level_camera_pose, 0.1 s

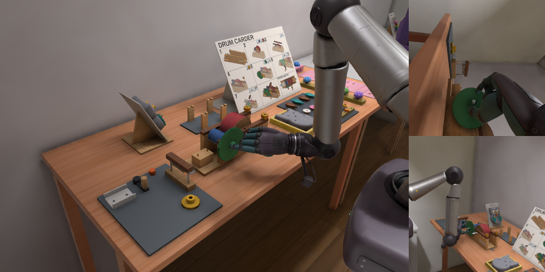R 101 487 744, -77 35 53, -64 -49 -60, 20, tips 15 22 124, 16 71 125, 7 43 69, -10 40 60, -22 41 54. Base. Camera 556, 0 52 86, 100 0 0
R525622436423535553436451440020t500500500i500500500m500500500r500500500l500500500 B500500500

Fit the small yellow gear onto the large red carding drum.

R520620425428546552430458442020t500499500i500501500m500500505r500500503l501498503
